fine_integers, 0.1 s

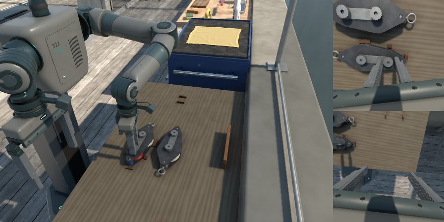R 409 -470 263, 0 0 -100, 0 -100 0, 128. L 467 -180 52, 0 0 -100, 23 -97 0, 38. Base. Camera 834 -784 739, -28 75 -60, 95 32 -4
40950,-47049,26251,-31387,-8,32,12800,46707,-18041,5194,-31168,-3683,48,3808,0,0,0

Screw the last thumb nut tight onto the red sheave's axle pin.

40961,-47052,26229,-31399,-9,22,12800,46684,-17951,5196,-28558,-13010,69,3808,-3,-6,-3
